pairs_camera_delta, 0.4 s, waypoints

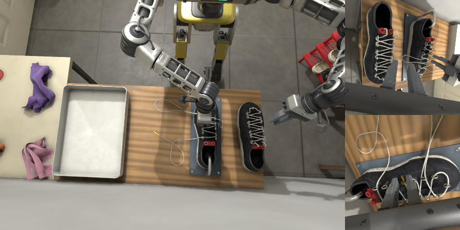R 115 24 903, 0 45 89, 5 -89 45, 16. L 366 20 793, -51 41 76, -86 -29 -42, 20. Base. Camera 1866, -1 -18 -98

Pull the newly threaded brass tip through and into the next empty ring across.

R: position x=-3 y=+10 z=+18 rotation rx=+0.1 ry=+0.0 rz=+0.0 | L: position x=+0 y=+0 z=+0
